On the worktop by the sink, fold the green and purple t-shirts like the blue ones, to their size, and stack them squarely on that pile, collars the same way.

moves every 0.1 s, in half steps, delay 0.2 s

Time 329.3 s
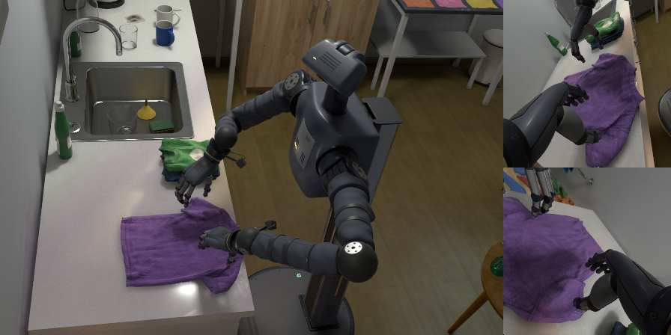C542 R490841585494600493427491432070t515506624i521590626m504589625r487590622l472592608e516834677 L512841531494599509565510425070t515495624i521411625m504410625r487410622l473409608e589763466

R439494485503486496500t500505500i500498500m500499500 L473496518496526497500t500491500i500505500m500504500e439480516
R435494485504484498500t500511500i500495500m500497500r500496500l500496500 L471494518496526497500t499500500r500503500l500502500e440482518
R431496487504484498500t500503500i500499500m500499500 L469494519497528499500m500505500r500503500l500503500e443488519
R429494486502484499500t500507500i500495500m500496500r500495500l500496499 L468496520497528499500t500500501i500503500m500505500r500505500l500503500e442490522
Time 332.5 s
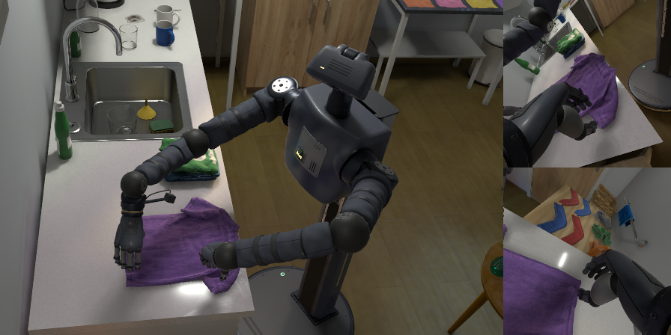C542 R454838515500600500504500400031t515524624i521570626m504570626r488570622l472572609e486804609 L514838511500600500526500403031t515477624i521430625m504430625r487429622l473427610e583750477

R496500506
hold
hold
hold
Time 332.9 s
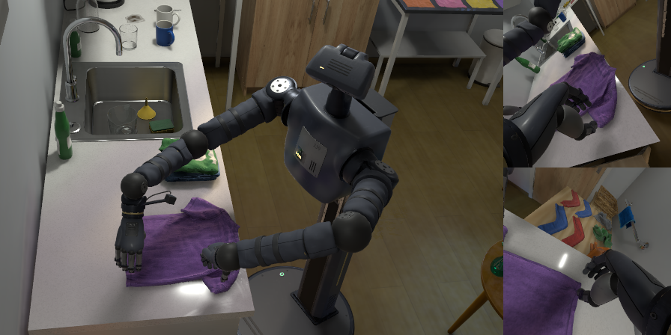C542 R454838515500600500504500400031t515524624i521570626m504570626r488570622l472572609e486804608 L514838511500600500527500404031t515477624i521430625m504430625r487429622l473427610e584751477

L502490499
L504480498e513496496
L507468496e522500491
L510462493e528502489
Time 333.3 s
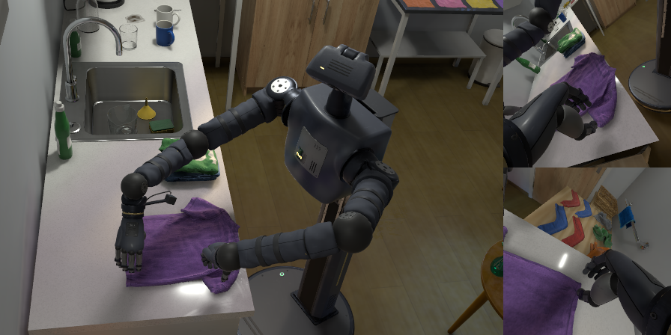C542 R454838515500600500504500400031t515524624i521570626m504570626r488570622l472572609e486804608 L514837510500600500526500404031t515477624i521430625m504430625r487429622l473427610e585750477

L512458492e528500489
L510458493500502500500
L506466495
L503476496
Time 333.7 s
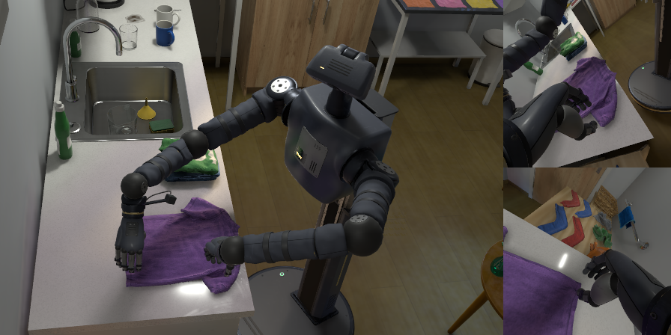C542 R454838515500600500504500400031t515524624i521570626m504570626r488570622l472572609e486804608 L517829509500600500526500404031t515477624i521430625m504430625r487429622l473427610e590750475

L502488499500500500500
hold
L502500499
hold
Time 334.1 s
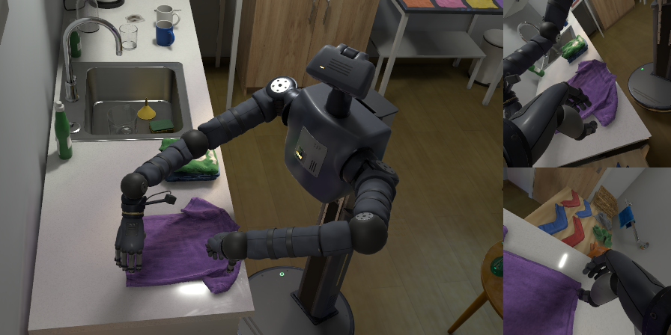C542 R454838515500600500504500400031t515524624i521570626m504570626r488570622l472572609e486804608 L517824508500600500526500403031t515477624i521430625m504430625r487429622l473427610e593748474

hold
L502498499
L507498492500496500500
L514496482499494498500
L522494472499492498500
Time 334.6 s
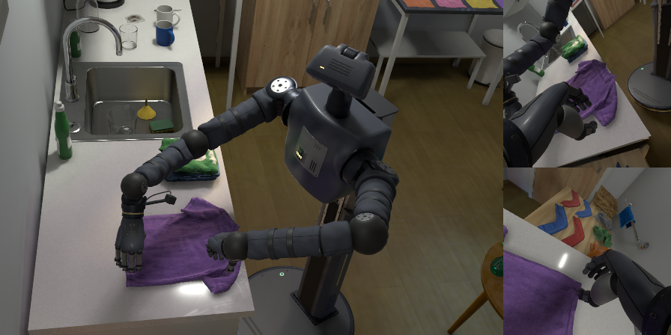C542 R454838515500600500504500400031t515524624i521570626m504570626r488570622l472572609e486804608 L517824508500600500526500403031t515477624i521430625m504430625r487429622l473427610e593748474

L529492464496488497500
L537490457498484496500e545486496
L543488452498482496500e552484497
L551488450500480496500e563490496
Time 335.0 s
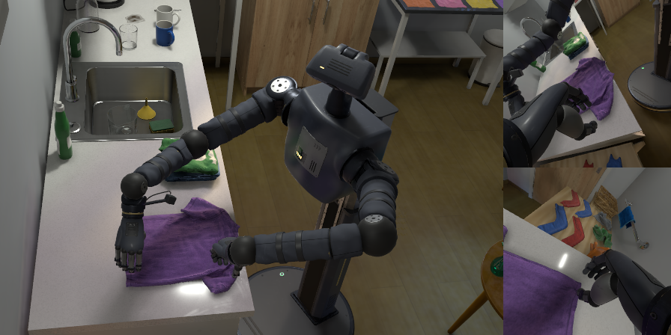C542 R454838515500600500504500400031t515524624i521570626m504570626r488570622l472572609e486804608 L522823502501600499532498405031t515477624i521430625m504430625r487429622l473427610e599747473

L560488451502478495500e569496495
L568490451504474494500e578504495
L574494455506474495500e586508498
L576498465509474496500e588514502
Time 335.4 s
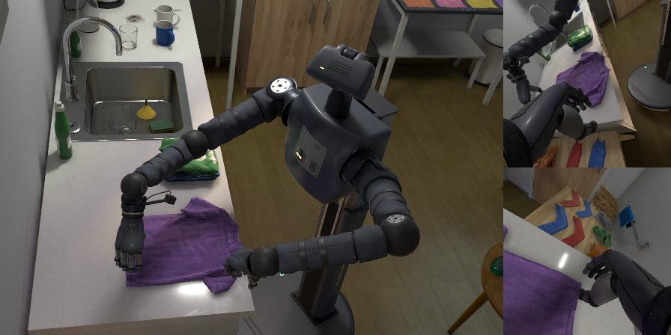C542 R454838515500600500504500400031t515524624i521570626m504570626r488570622l472572609e486804608 L533821492504600500546498411031t515477624i521430625m504430625r487429622l473427610e612745472

L577502476513472496500e591524504
L574506488516472497500e593538508
L568510498520474499500e588548511
L557514508522476500500e584562512
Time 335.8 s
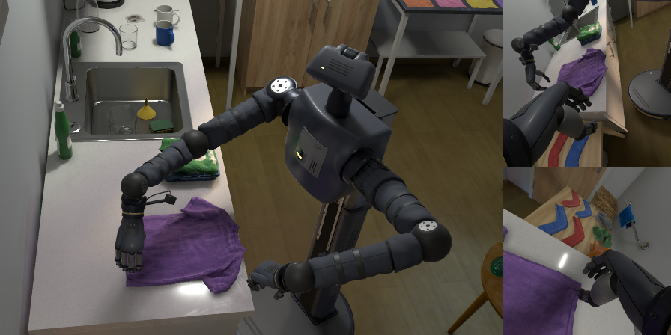C542 R454838515500600500504500400031t515524624i521570626m504570626r488570622l472572609e486804608 L547820485507600506561501421031t515477624i521430625m504430625r487429622l473427610e632749472

L543512515524478504500e573574513
L528510517523482506500e561576515
L511506514520486510500e545574516
L495502509517488512500
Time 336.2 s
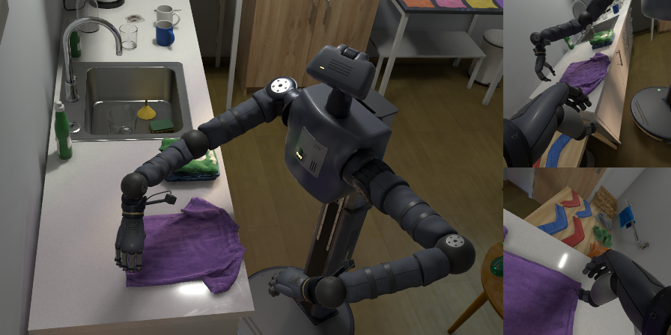C542 R454838515500600500504500400031t515524624i521570626m504570626r488570622l472572609e486804608 L560822485504597523575512435031t515477624i521430625m504430625r487429622l473427610e650762475

Re499500498 L486502503512492512500e513578509
L481506498509494514500e501576506
L474510497506498513500e490570503
L470516501504502509500e477566498
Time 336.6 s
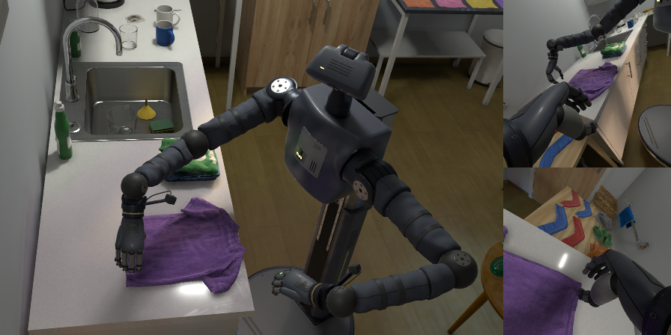C542 R454838515500600500504500400031t515524624i521570626m504570626r488570622l472572609e486804608 L561823488492593537580529446031t515477624i521430625m504430625r487429622l473427610e657779477

L462520509504508507500e463562493
L457524517502512508500e456556492
L454524520499514507500e449550491
L451522526495516504500e442544490
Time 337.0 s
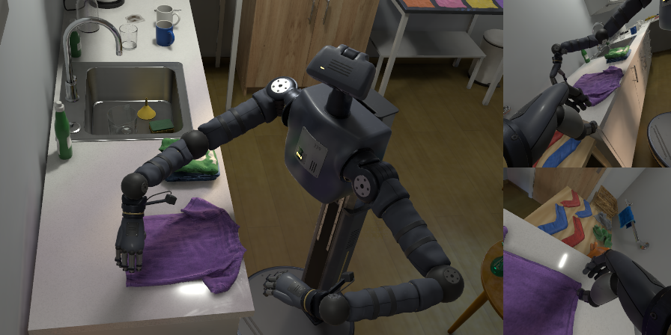C542 R455838515500600500504500400031t515524624i521570626m504570626r488570622l472572609e486804608 L556826489485590541577536447031t515477624i521430625m504430625r487429622l473427610e653794477

L446518531493520504500e434534488
L443514534493522504500e429522486
L443510534490522503500e427514487
L446506535487522502500e426510489
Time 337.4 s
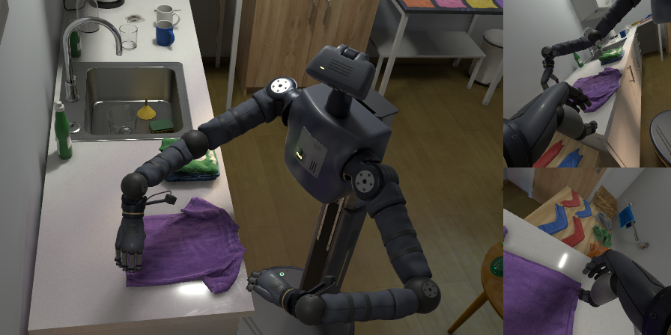C542 R454838515500600500504500400031t515524624i521570626m504570626r488570622l472572609e486804608 L544832494487590541567538437031t515477624i521430625m504430625r487429622l473427610e640803475

L449504536486522503500e426500489
L451500533483522502500e429492490
L455498531483522502500e429486492
L459496529482522500500e435482494
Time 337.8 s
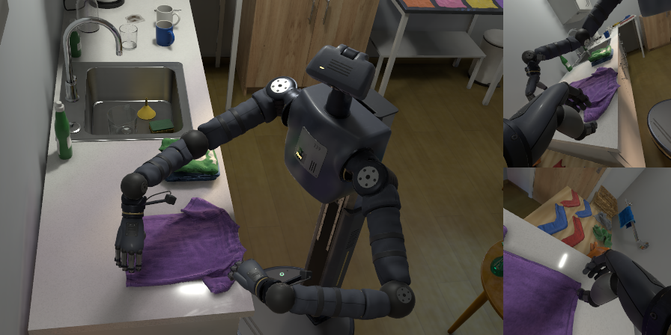C542 R454838515500600500504500400031t515524624i521570626m504570626r488570622l472572609e486804608 L532834502493593535555533423031t515477624i521430625m504430625r487429622l473427610e624805472

L462494523480520501500e437478495
L465492519480518501500e445474496
L470492517482514500500e450472498
L474492515482512500500e455472500
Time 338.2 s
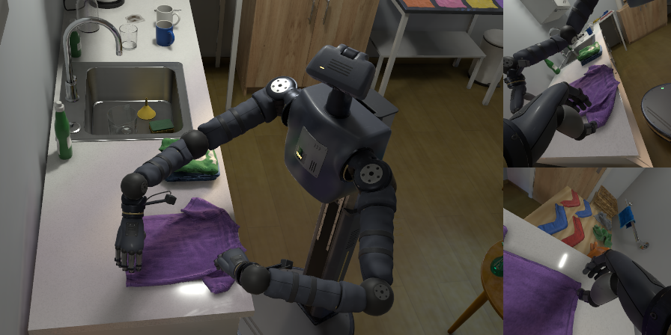C542 R454838515500600500504500400031t515524624i521570626m504570626r488570622l472572609e486804608 L524833507497597524543523413031t515477624i521430625m504430625r487429622l473427610e609802471

L478494511482512500500e462476501
L482494509484510499500e465476501
L485494505488508499500e470478501
L488494503491508500500e479482502
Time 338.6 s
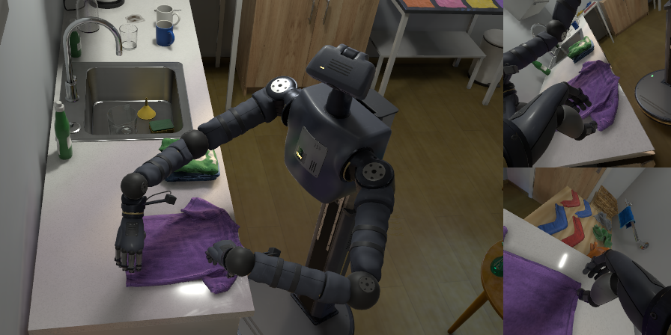C542 R454838515500600500504500400031t515524624i521570626m504570626r488570622l472572609e486804608 L518832510499599511533511406031t515477624i521430625m504430625r487429622l473427610e599796471

L492496502491506500500e483488502
L495496503e489492501
hold
hold
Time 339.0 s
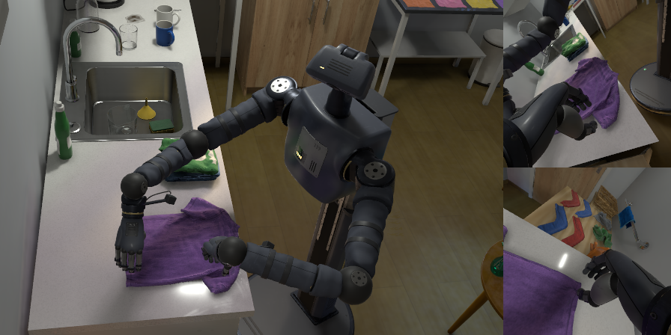C542 R454838515500600500504500400031t515524624i521570626m504570626r488570622l472572609e486804608 L514831510500600501526501404031t515477624i521430625m504430625r487429622l473427610e594792471

hold
R500504500 L500506500
R498510501 L500514500
R497516499 L500522500
R499520498 L499530498
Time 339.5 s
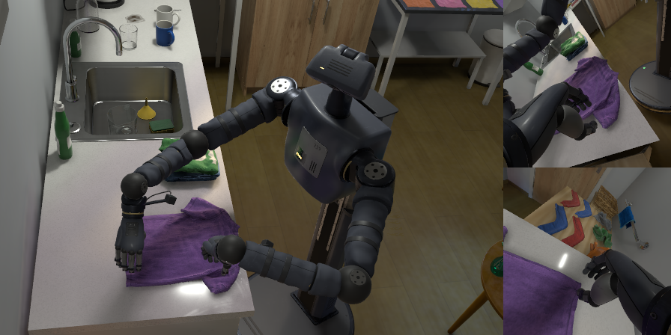C542 R454838515500600500504500400031t515524624i521570626m504570626r488570622l472572609e486804608 L514831510500600500526500403031t515477624i521430625m504430625r487429622l473427610e593792471

R499526498 L499538498
R496530497 L499542498
R496532497 L502544499498500501500
R496532497 L502544499i500499500m500499500r500499500l500499500
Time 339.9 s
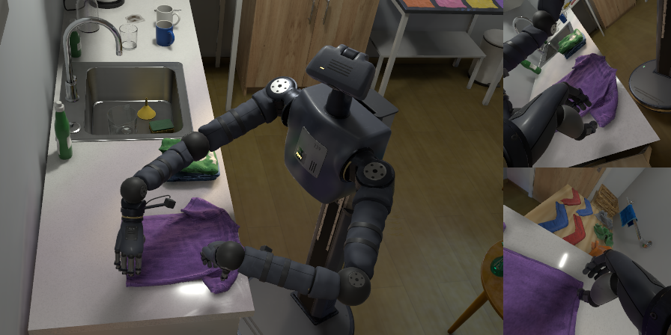C542 R454843515500600500504500400031t515524624i521570626m504570626r488570622l472572609e487806607 L514837510500600501526501403031t515477624i521430625m504430625r487429622l473427610e594795472

R497532499 L500544500
R497530499 L499544498
R497528499 L499538498e499508503
R497522499 L500532500
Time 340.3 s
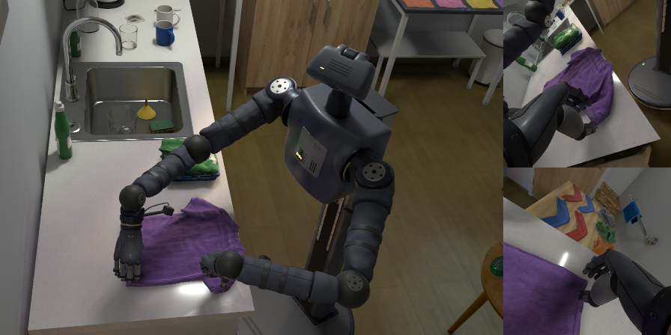C542 R453850514500600500504500400031t515524624i521570626m504570626r488570622l472572609e489808606 L514847510500600500526500403032t515477624i521429625m504429625r487429622l473427610e594799473

R499516498 L500522500
R499512498 L502518499
hold
hold
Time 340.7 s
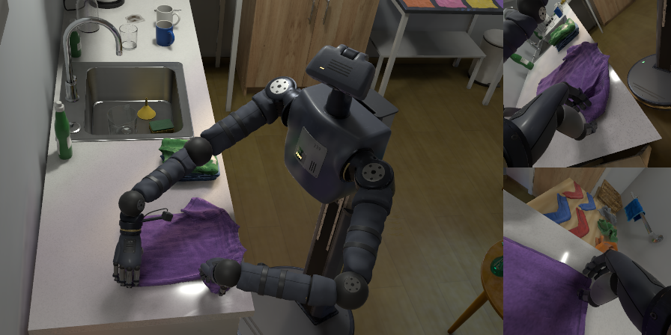C542 R453855514500600500504500400031t515524624i521570626m504570626r488570622l472572609e490809605 L514853510500600500526500404032t515477624i521429625m504429625r487428622l473426610e594801473

hold
R499500503
hold
R500502500 L500502500
R500506500 L500504500
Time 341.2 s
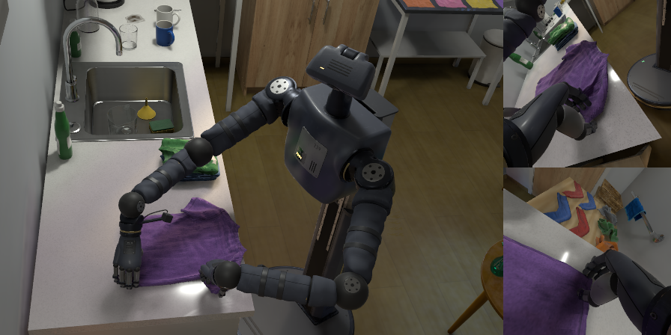C542 R452856514500600500504500400031t515524624i521570626m504570626r488570622l472572609e490809605 L514855509500600500526500403032t515477624i521429625m504429625r487428622l473426610e594801474

R500506500
R500506500 L500504500
R500506500
R500508500 L501502502
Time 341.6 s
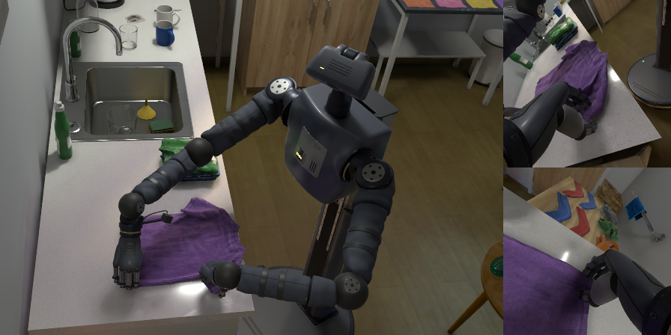C542 R452857514500600500504500400031t515524624i521570626m504570626r488570622l472572609e490809604 L514856509500600500526500403032t515477624i521429625m504429625r487428622l473426610e594802474

R501508502 L501504502
R501508502t500501500i500498500m500499500r500497500l500497500 L498506501t500499500i500502500m500502500r500502500l500502500
Rt500506499i500495499m500498499r500493500l500493500 L497506499t500496500m500501500r500506500l500506500
R499510503t501512497i500492498m500496498 L498506501t500498500i500502500m500503500r500503500l500502500
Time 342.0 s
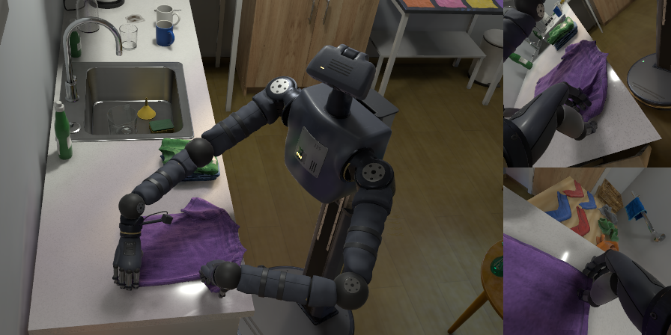C542 R452857514500600500504500400031t515524624i521570626m504569626r488570622l472572609e490809604 L514856510500600500526500403032t515477624i521429625m504429625r487428622l473426610e594802474

R498510505t502520495i500490497m500494498r500495500l501495500 Lt500497500m500501500r500505500l500504500
R498508505t502519494i500491497 L499502503t501492498i500505499m500503499l500503500
R500506504i500493498m500496499r500498500l500498500 Lt500500501i500502500m500501500
R500506504t501507498i499495499m500497500r500498500l500498500 Lt500495499i500503500m500502500r500502500l500503500
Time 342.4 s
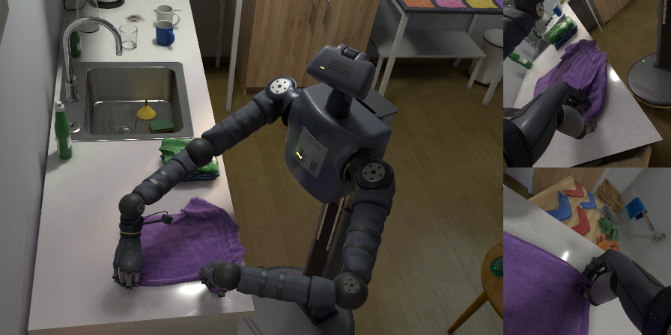C542 R452858514500600500504500400014t516535622i521562624m504565624r488563622l472565609e490810605 L514857510500600500526500404027t515474624i521431625m504432625r487433622l472430610e594803474

R498506505t501506498i499494499m500497500r500497500l500498500 L499504503t501488497i500507499m500504500r500502500
R498506505t501507498l500497500 Lt502480493i499511497m500506498r500502500l500503500
R499508507t501508497i500492498m500497500r500497500l500497500 Lt501484494m500506498r500503500l500503500
R497508508t501509497m500496500l500497500 L498504501t500490497i500506498m500505499r500503500l500503500
